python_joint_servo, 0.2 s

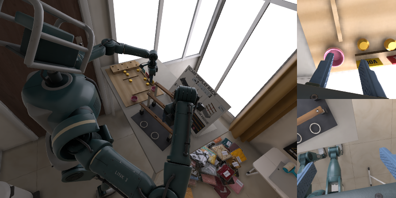R joints 107 66 -83 114 106 -109 50, 379 -300 328, -1 -2 -100, 1 -100 2, 110. L joints 87 29 -100 57 -85 79 5, 598 241 112, -1 -1 -100, 39 92 -1, 44. Torso joints 398. Base. Camera 100 -507 869, 37 56 -74, 87 -48 8
right.servo_j([1.874, 1.152, -1.446, 1.987, 1.852, -1.902, 0.877])
right.gripper.move(0.110)
left.servo_j([1.521, 0.511, -1.744, 1.000, -1.485, 1.383, 0.080])
left.gripper.move(0.044)
torso.move(0.398)
base.move(0.000, 0.000, 0.000)

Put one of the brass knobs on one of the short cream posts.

left.servo_j([1.462, 0.521, -1.750, 0.922, -1.495, 1.329, 0.091])
